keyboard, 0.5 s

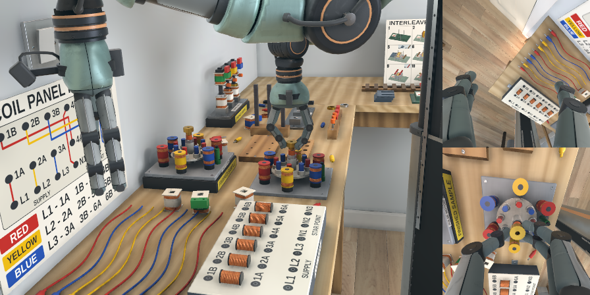R 145 382 1129, 1 100 0, 99 -2 -14, 18, tips 0 -18 146, 12 18 147, -12 17 147. L -162 207 581, 0 100 0, -34 0 94, 126, tips 0 75 145, 12 -74 147, -12 -74 147. Base. Camera 1288, -2 32 95, 100 5 0

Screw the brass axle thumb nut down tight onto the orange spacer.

R> d1 w2 i1 e59 x16 thumb 0 5 -3 index 0 -4 -2 middle 0 -3 -1
